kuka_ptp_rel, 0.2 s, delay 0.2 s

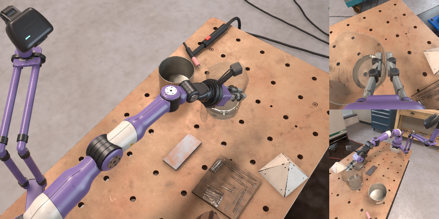R joints -38 66 30 15 29 5, 534 347 155, 75 31 -58, 35 -93 -5, 7. Camera 263 -277 1001, 6 58 -82, 99 -12 -1

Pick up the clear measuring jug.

PTP_REL {A1 2.40, A2 -3.02, A3 4.75, A4 -8.65, A5 -1.11, A6 -1.36}
GRIP(0.2)
